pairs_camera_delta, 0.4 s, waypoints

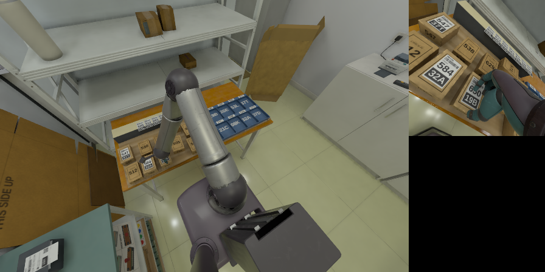R -258 135 866, 5 64 77, -49 -66 58, 34, tips 11 5 124, 20 65 124, 6 44 74, -10 40 66, -21 39 60. Base. Camera 1619, 0 -56 -83

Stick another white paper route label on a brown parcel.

position x=+1 y=+3 z=+3 rotation rx=-0.2 ry=+0.3 rz=-0.2 grip=-1 thumb thumb_x=+0 thumb_y=+0 thumb_z=+0 index index_x=+2 index_y=-2 index_z=+2 middle middle_x=+0 middle_y=+0 middle_z=-1 ring ring_x=+0 ring_y=+0 ring_z=+0 little little_x=+0 little_y=+1 little_z=-1 | base forward=+0 left=+0 turn_left=+0.0
